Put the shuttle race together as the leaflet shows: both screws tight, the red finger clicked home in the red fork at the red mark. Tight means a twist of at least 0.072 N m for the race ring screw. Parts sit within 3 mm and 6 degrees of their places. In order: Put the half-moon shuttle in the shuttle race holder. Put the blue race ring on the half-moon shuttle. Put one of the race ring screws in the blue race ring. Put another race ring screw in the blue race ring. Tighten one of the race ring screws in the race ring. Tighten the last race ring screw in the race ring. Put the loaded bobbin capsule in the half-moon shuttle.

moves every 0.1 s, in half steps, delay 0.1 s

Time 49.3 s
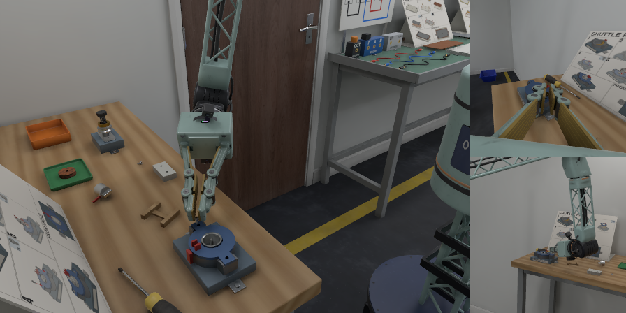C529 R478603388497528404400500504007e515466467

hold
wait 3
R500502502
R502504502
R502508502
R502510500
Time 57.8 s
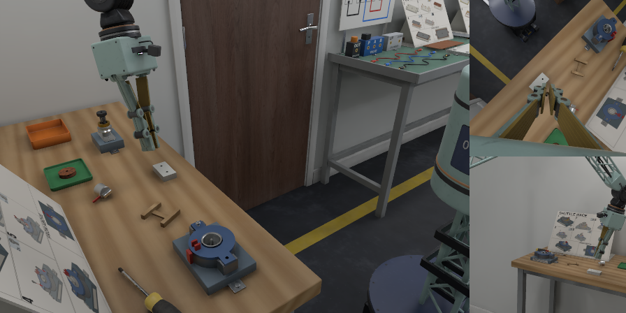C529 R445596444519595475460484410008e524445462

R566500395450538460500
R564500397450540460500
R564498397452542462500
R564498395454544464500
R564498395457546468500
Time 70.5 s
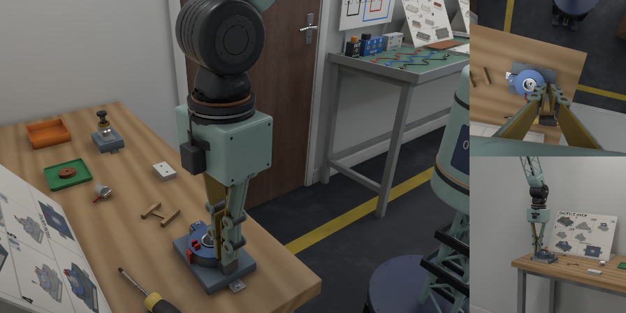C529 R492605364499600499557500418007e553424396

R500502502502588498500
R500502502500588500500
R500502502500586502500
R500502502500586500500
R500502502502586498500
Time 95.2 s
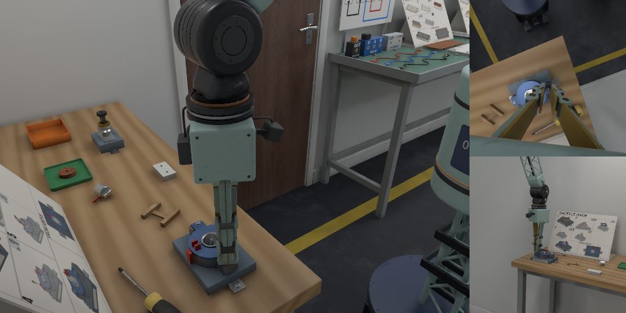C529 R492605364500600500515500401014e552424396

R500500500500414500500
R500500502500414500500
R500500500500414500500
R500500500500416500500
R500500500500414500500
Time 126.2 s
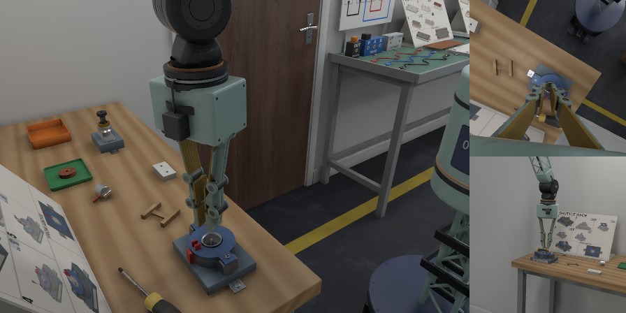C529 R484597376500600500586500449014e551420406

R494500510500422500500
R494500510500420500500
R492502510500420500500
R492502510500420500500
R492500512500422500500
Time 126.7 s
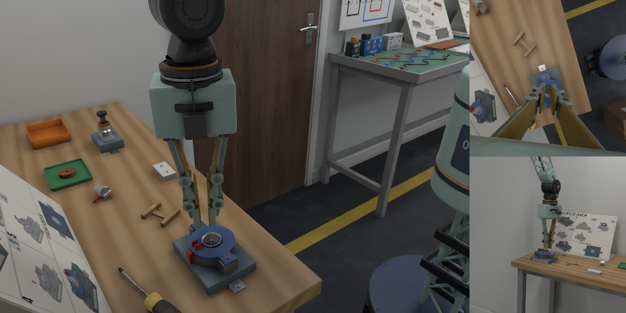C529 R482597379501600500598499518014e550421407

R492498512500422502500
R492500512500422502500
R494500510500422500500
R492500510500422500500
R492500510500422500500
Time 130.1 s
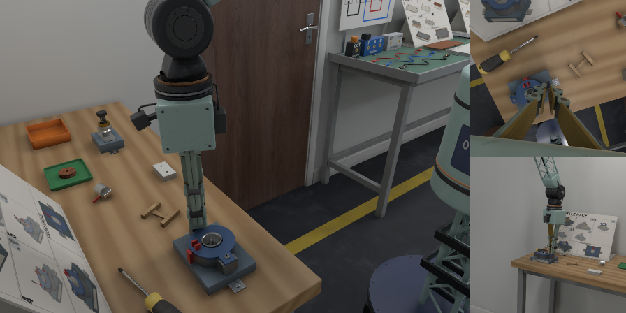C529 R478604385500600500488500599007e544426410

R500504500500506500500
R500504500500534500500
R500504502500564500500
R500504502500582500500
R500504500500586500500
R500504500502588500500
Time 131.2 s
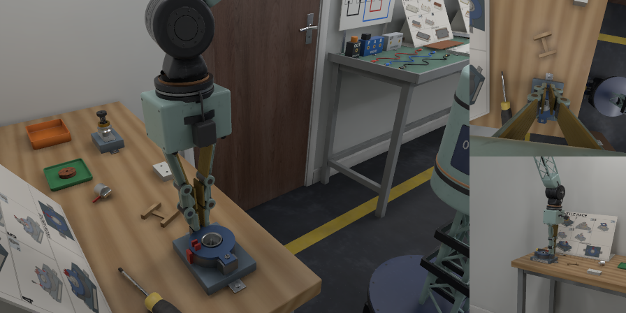C529 R478604385500600500586500551007e544426410

R500504500500586500500
R500504500500586500500
R500504500502588500500
R500504502500588500500
R500504502500586500500
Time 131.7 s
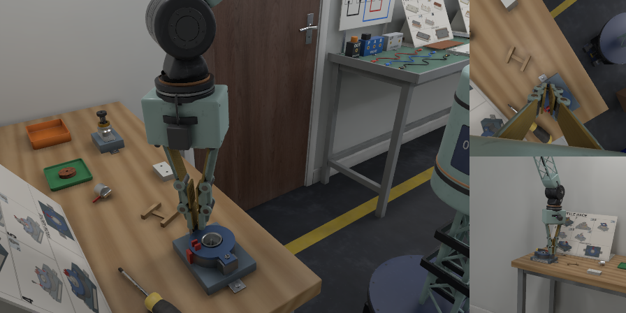C529 R478605385500600500597500476007e545426410

R500504502500586500500
R500504500500586500500
R500504500500586500500
R500504500500586500500
R500504502500588498500
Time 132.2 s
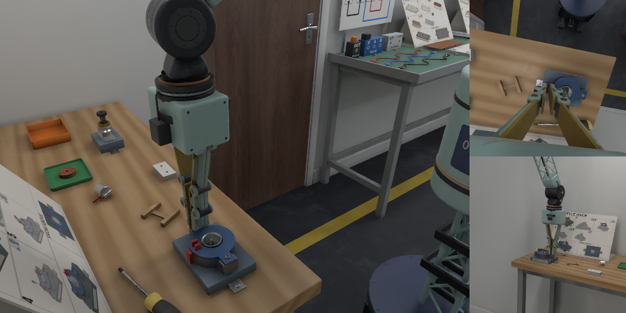C529 R478605385500600500553500416007e545426410

R500504502500588500500
R500504502500586500500
R500504500500586500500
R500504500500586498500
R500504500500586500500
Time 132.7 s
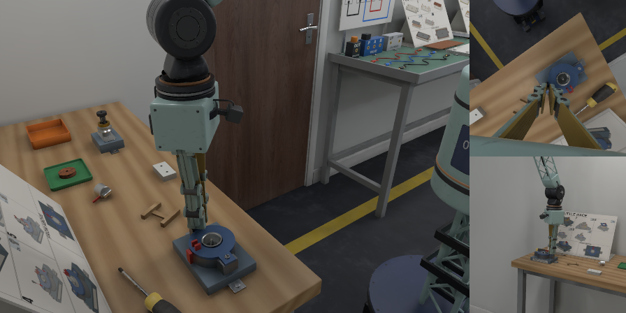C529 R478605385500600500479500402007e544426410

R500504502502586502500
R500504502500586500500
R500504500500586498500
R500504502500586498500
R500504500502588502500
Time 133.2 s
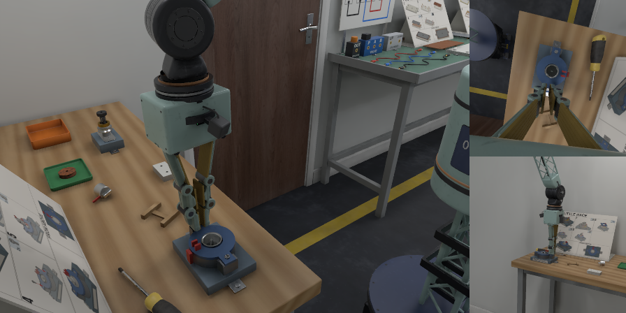C529 R478605385501600500417500444007e544426410

R500504502500586502500
R500504500500586500500
R500504502500586498500
R500504500500586500500
R500504502500586502500
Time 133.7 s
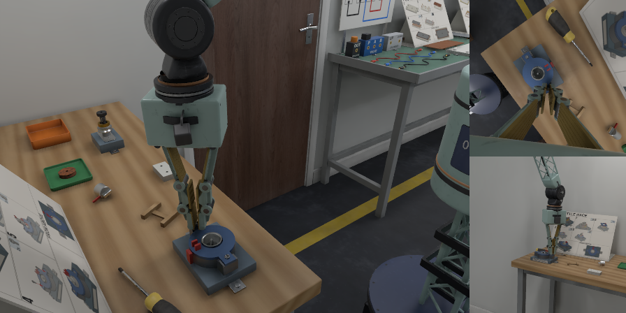C529 R478605385501600500402501518007e544426410

R500504500500588500500
R500504500500588498500
R500502502500576500500
R500498502500544502500
R500494500500516500500
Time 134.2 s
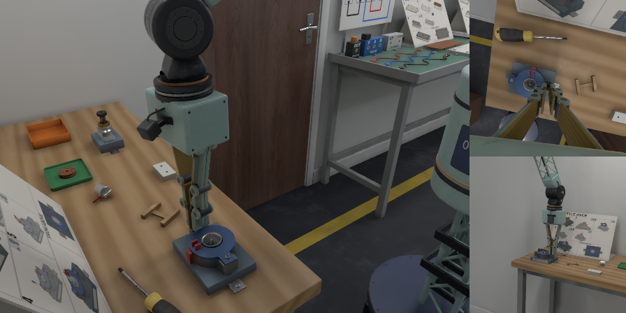C529 R478605385500600500441500581007e544426410

hold
hold
hold
R500500500500500500500
hold
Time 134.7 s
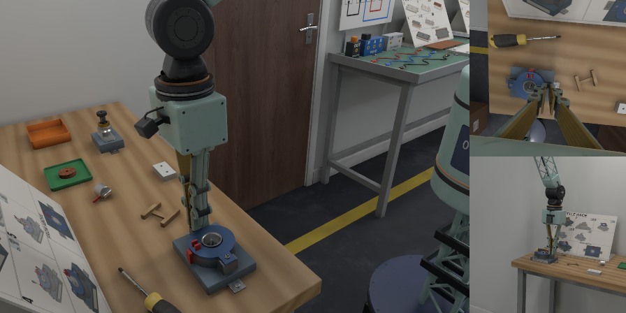C529 R478605385500600500447500585007e544426410

hold
hold
R500500500500500500510
R500500500500500500506
hold
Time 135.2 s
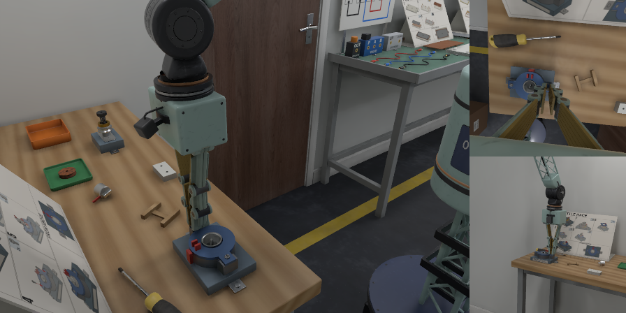C529 R478605385500600500447500585007e544426410

hold
hold
hold
R500502500500494500500
R500502500500466500500
R500502500500434500500
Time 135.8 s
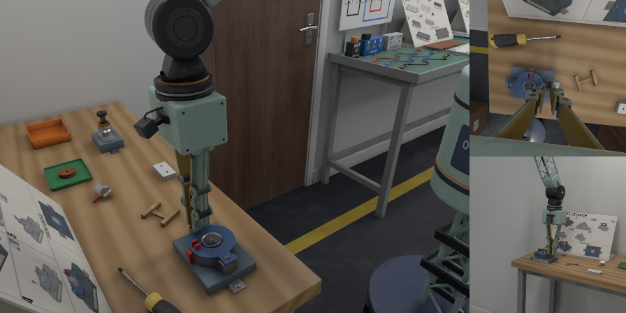C529 R478605385500600500446500584013e544426410

R500500500500416500500
R500500500500414500500
R500500500500414500500
R500500500500414500500
R500500500500414500500
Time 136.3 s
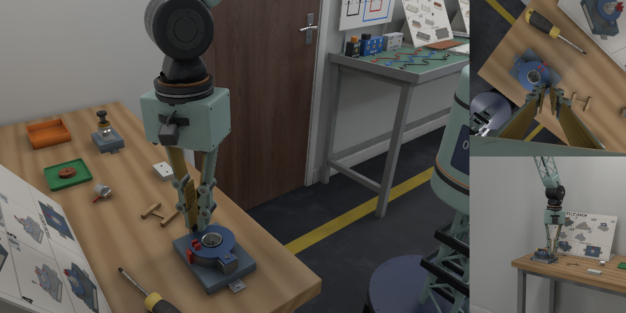C529 R478605385500600500405500530013e544426410

R500500500500416500500
R500500500500416500500
R500500500498414500500
R500500500498414500500
R500500500500416500500
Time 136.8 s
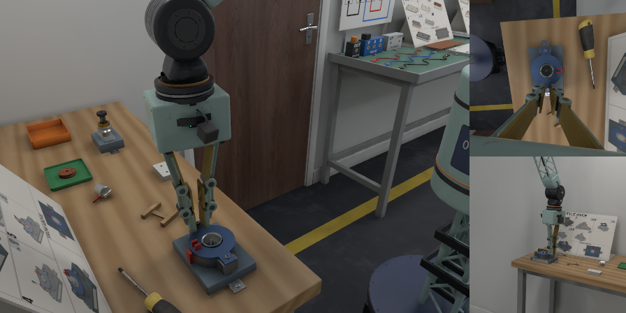C529 R478605385500600500411500455013e544426410

R500500500500416500500
R500500500500414500500
R500500502500414500500
R500500500500414500500
R500500500500416500500
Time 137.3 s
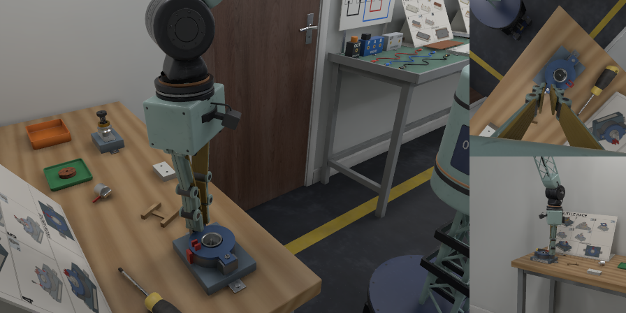C529 R478605385500600500468500405013e544426410

R500500500500416500500
R500500500500414500500
R500500500500414500500
R500500500500414500500
R500500500500416500500
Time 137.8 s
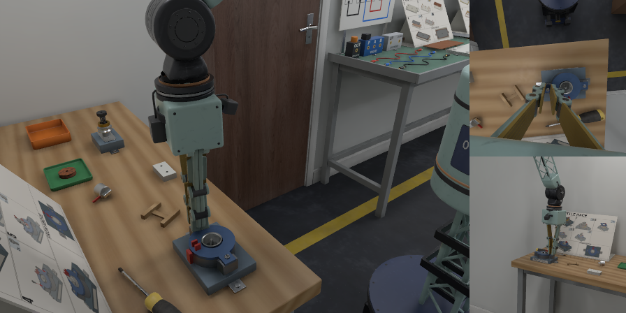C529 R478605385500600500543500410013e544426410

R500500500500416500500
R500500500500414500500
R500500500500414500500
R500500500500414500500
R500500500500416500500
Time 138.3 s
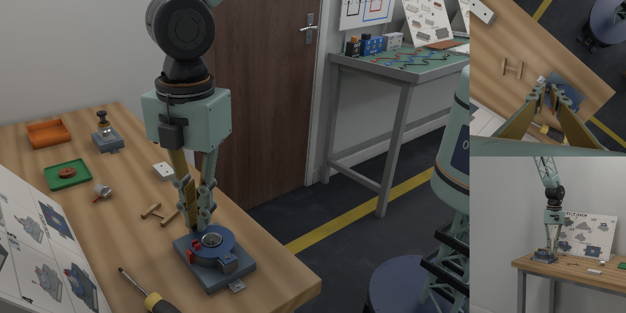C529 R478605385500600500594500465013e544426410

R500500500500416500500
R500500500500414500500
R500500500500414500500
R500500500500416500500
R500500500500416500500
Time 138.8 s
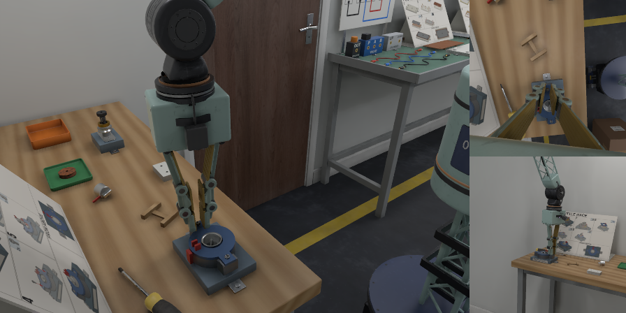C529 R478605385500600500592500540013e544426410

R500500500500414500500
R500500500500414500500
R500500500500414500500
R500500500500416500500
R500500500500416498500
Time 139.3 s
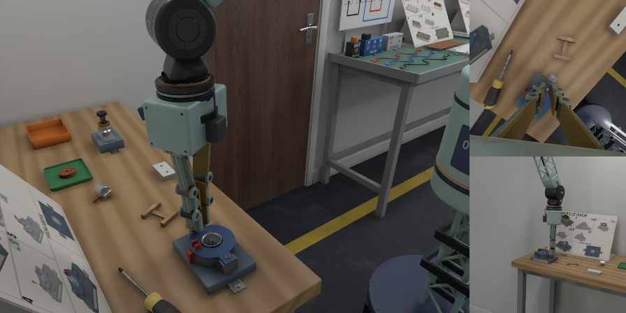C529 R478605385500600500538500593013e544426410

R500500500500426498500
R500500500498456500500
hold
R500500500500498500500
R498500500500500500494
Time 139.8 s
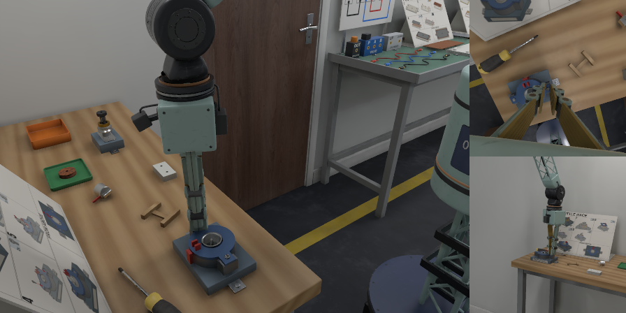C529 R478605385500600500488500599013e544426410

hold
hold
R500500500500502500497
hold
hold
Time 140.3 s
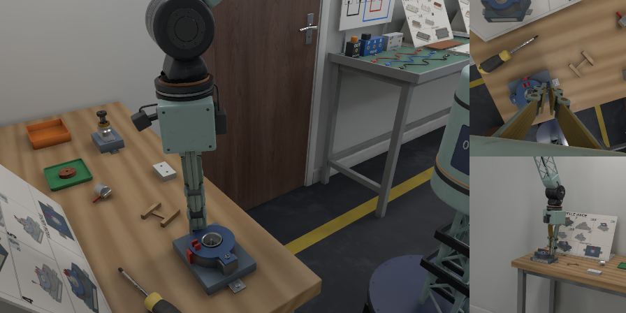C529 R478605385500600500488500599008e544426410

R500500500500510500500
R500500500500540500500
R500500500502570500500
R500500500502584500500
R500500500500586500500
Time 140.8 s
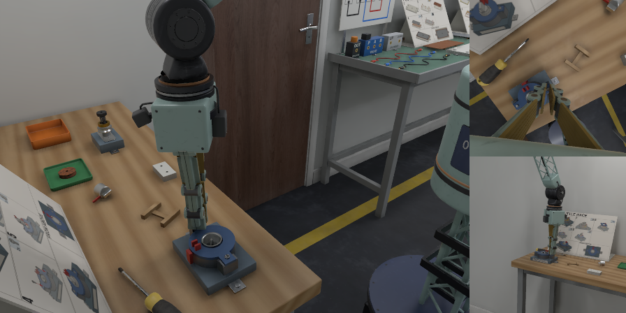C529 R478605385500600500515500599008e544426410

R500500500500586500500
R500500500500586500500
R500500500500584500500
R500500500500584500500
R500500500500586500500
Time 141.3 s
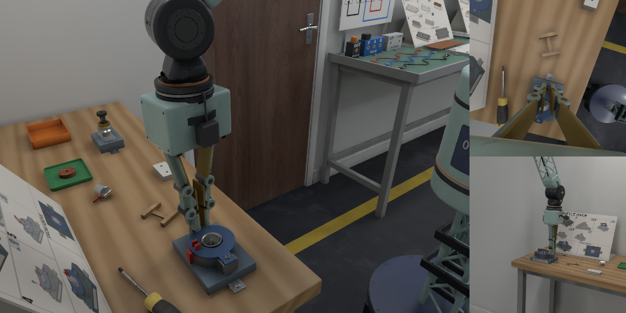C529 R478605385500600500580500561008e544426410

R500500500500586500500
R500500500500586500500
R500500500500584500500
R500500500500586500500
R500500500500586500500
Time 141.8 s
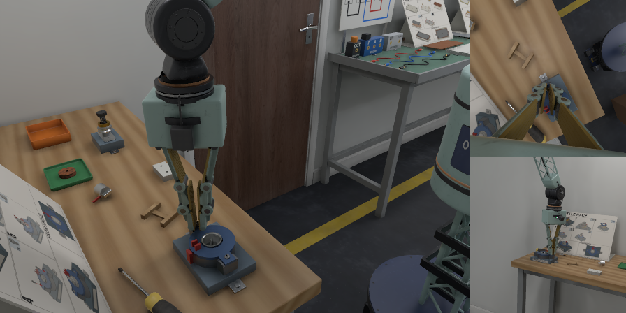C529 R478605385500600500599500488008e544426410

R500500500500586500500
R500500500500584500500
R500500500500584500500
R500500500500586500500
R500500500500586500500
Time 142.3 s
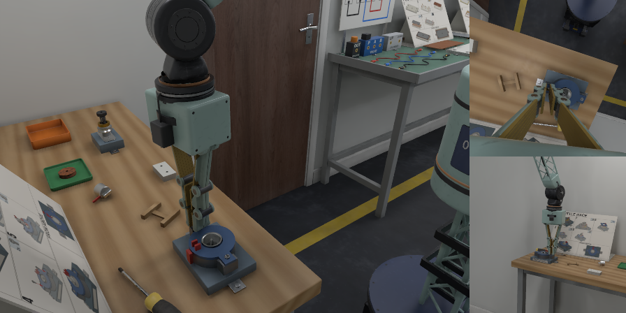C529 R478605385500600500563500422008e544426410

R500500500500586500500
R500500500500584500500
R500500500500584500500
R500500500500586500500
R500500500500586500500
